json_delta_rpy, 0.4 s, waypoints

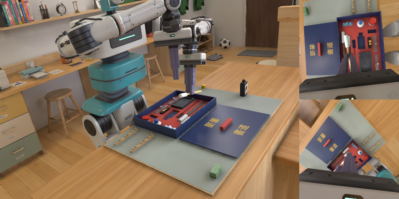R 470 -88 246, 0 -1 -100, -82 -57 1, 0. L 427 59 114, 9 -27 -96, -99 -7 -8, 9. Base. Camera 1000 -792 554, -64 66 -41, 75 65 -14

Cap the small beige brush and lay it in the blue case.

{"right": {"position": {"x": 0.0, "y": -0.1, "z": 0.9}, "rotation": {"roll": 0.5, "pitch": 0.0, "yaw": 0.1}}, "left": {"position": {"x": -18.8, "y": -1.2, "z": -22.4}, "rotation": {"roll": 13.3, "pitch": 4.6, "yaw": -2.8}, "grip": 0.00}, "base": {"forward": 0.0, "left": -0.1, "turn_left": 0.0}}
